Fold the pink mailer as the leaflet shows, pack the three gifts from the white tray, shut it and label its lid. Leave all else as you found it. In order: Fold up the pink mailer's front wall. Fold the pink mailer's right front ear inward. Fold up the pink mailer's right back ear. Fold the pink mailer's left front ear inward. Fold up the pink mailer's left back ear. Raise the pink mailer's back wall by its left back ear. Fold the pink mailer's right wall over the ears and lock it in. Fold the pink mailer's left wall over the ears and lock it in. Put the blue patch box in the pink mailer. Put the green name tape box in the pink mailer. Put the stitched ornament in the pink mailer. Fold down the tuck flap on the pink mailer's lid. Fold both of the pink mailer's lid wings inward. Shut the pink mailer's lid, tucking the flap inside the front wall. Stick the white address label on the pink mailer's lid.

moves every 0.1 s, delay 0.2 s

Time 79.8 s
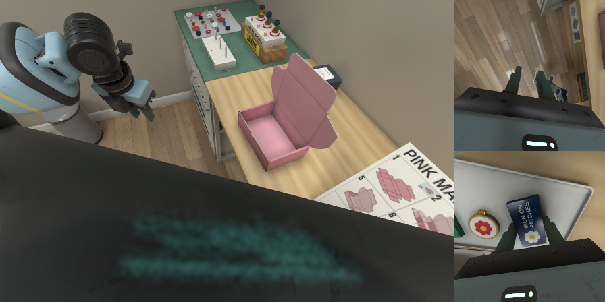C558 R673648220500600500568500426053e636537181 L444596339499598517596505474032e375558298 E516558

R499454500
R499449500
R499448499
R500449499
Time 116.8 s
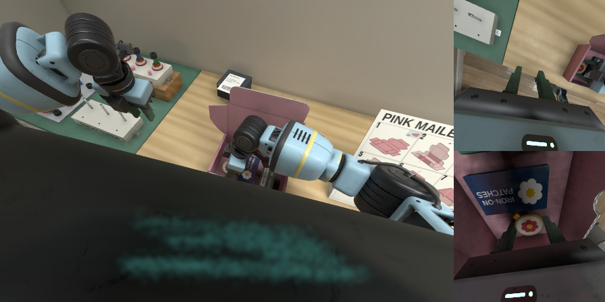C558 R501648326478598505478500402056e577585280 L444596340499598517596505474032e375558299 E516558

R501501500500500500510 L500500500500500500468
R501501500500500500508
hold
R500499501
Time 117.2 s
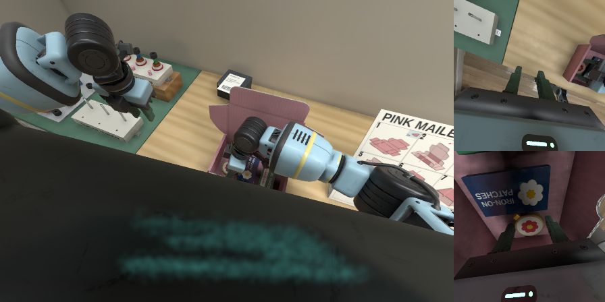C558 R502649326478597505478500402066e577585280 L444596340499598517596505474032e375558299 E516558

hold
hold
hold
hold
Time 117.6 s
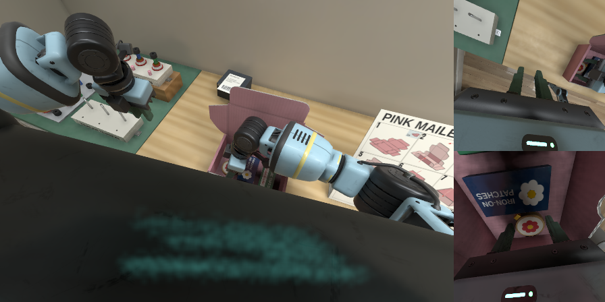C558 R502649326478597505478500402064e577585280 L444596340500598517596505474016e375558299 E516558

R500499500
R500489500
R500475500
R499459500e507483509
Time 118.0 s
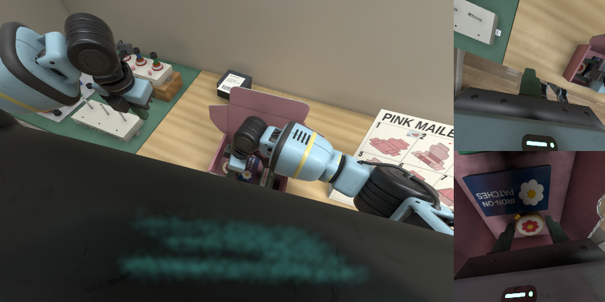C558 R502648326478597505478500402064e577585280 L444596340499598517596505474000e375558299 E516558

R500449498e509478511
R507447491500495500500e516477508
R516452482500489500500 L501500500
R530464475501483501500 L512496499
